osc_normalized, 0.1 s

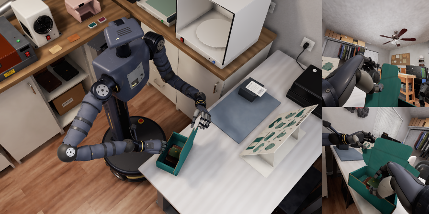R 402 -150 915, 16 55 -82, 82 38 42, 17, tips 15 24 125, 15 69 125, 6 43 75, -10 40 66, -22 39 59. L 514 12 1014, 19 -95 -25, -66 7 -75, 55, tips 15 -12 125, 21 -82 125, 4 -82 125, -13 -82 122, -27 -84 109. Base. Camera 869 -772 2418, -34 45 -82, 81 59 -1

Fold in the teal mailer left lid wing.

[-0.011, 0.057, -0.017, 0.031, 0.041, -0.092, 0.64, 0.000, 0.000, 0.000, 0.000, 0.000, 0.000, 0.000, 0.000, 0.000, 0.000, 0.000, 0.000, 0.000, 0.000, 0.000, 0.015, -0.078, -0.005, 0.000, 0.000, 0.000, -0.15, 0.000, 0.000, 0.000, 0.000, 0.000, 0.000, 0.000, 0.000, 0.000, 0.000, 0.000, 0.000, 0.000, 0.000, 0.000, 0.000, 0.000, 0.000]
